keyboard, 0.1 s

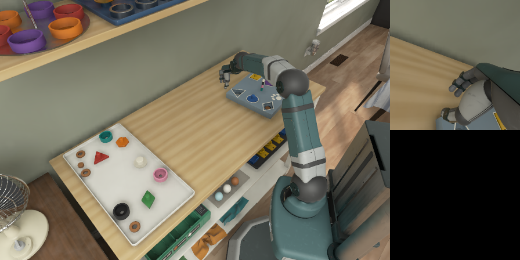R 140 810 1114, -10 100 1, -20 -3 98, 34, tips 15 22 124, 24 71 125, 6 71 125. Base. Camera 898, -1 72 69, 100 2 0

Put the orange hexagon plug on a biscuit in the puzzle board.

> a19 s13 q1 j1 x1
